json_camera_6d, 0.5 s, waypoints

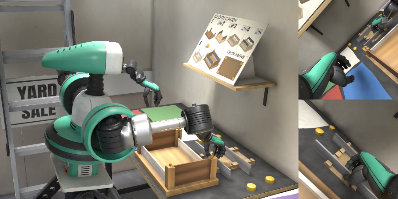R 297 265 1683, 3 92 40, 82 -26 52, 17, tips 15 31 124, 21 62 125, 4 63 125, -13 63 121, -28 66 109. L 14 23 1817, -2 94 34, -97 6 -22, 30, tips 15 -25 125, 21 -70 126, 4 -70 125, -13 -69 121, -28 -72 109. Base. Camera 1660, 2 -94 -34
{"right": {"position": [0.297, 0.265, 1.683], "rotation": [-0.578, -0.308, 0.756, 0.815, -0.257, 0.518], "gripper": 0.017, "thumb": [0.015, 0.031, 0.124], "index": [0.021, 0.062, 0.125], "middle": [0.004, 0.063, 0.125], "ring": [-0.013, 0.063, 0.121], "little": [-0.028, 0.066, 0.109]}, "left": {"position": [0.014, 0.023, 1.817], "rotation": [0.223, 0.335, -0.915, -0.975, 0.058, -0.216], "gripper": 0.030, "thumb": [0.015, -0.025, 0.125], "index": [0.021, -0.070, 0.126], "middle": [0.004, -0.070, 0.125], "ring": [-0.013, -0.069, 0.121], "little": [-0.028, -0.072, 0.109]}, "base": [0.000, 0.000, 0.000]}

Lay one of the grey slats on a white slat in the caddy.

{"right": {"position": [0.297, 0.265, 1.683], "rotation": [-0.578, -0.308, 0.756, 0.815, -0.257, 0.518], "gripper": 0.002, "thumb": [0.015, 0.037, 0.124], "index": [0.021, 0.053, 0.125], "middle": [0.004, 0.053, 0.125], "ring": [-0.013, 0.055, 0.121], "little": [-0.028, 0.055, 0.109]}, "left": {"position": [0.014, 0.023, 1.817], "rotation": [0.223, 0.335, -0.915, -0.975, 0.058, -0.216], "gripper": 0.030, "thumb": [0.015, -0.025, 0.125], "index": [0.021, -0.070, 0.126], "middle": [0.004, -0.070, 0.125], "ring": [-0.012, -0.069, 0.121], "little": [-0.028, -0.071, 0.109]}, "base": [0.000, 0.000, 0.000]}
